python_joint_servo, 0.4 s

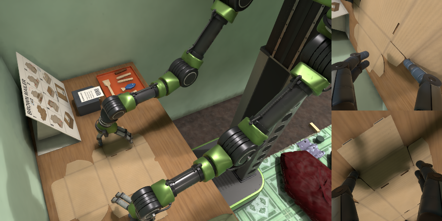R joints -8 29 64 -15 -71 -145, 653 -151 31, -21 10 -97, -88 41 23, 126, tips 0 -74 144, 12 72 147, -12 72 147. L joints 3 38 49 4 -84 -65, 731 155 48, 34 -62 -71, -33 63 -70, 77, tips 0 47 146, 12 -47 147, -12 -47 147. Torso joints 652. Base. Camera 794 513 1019, -34 -56 -76, -88 46 5
right.servo_j([-0.138, 0.509, 1.119, -0.259, -1.239, -2.531])
right.gripper.move(0.126)
right.move_thumb(0.000, -0.074, 0.144)
right.move_index(0.012, 0.072, 0.147)
right.move_middle(-0.012, 0.072, 0.147)
left.servo_j([0.046, 0.655, 0.849, 0.072, -1.460, -1.134])
left.gripper.move(0.077)
left.move_thumb(0.000, 0.047, 0.146)
left.move_index(0.012, -0.047, 0.147)
left.move_middle(-0.012, -0.047, 0.147)
torso.move(0.652)
base.move(0.000, 0.000, 0.000)

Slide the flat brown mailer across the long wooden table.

right.servo_j([-0.155, 0.302, 1.426, -0.252, -1.353, -2.542])
right.gripper.move(0.125)
right.move_thumb(0.000, -0.070, 0.147)
right.move_index(0.012, 0.072, 0.146)
right.move_middle(-0.012, 0.072, 0.146)
left.servo_j([0.054, 0.403, 1.253, 0.079, -1.617, -1.130])
left.gripper.move(0.084)
left.move_thumb(0.000, 0.054, 0.145)
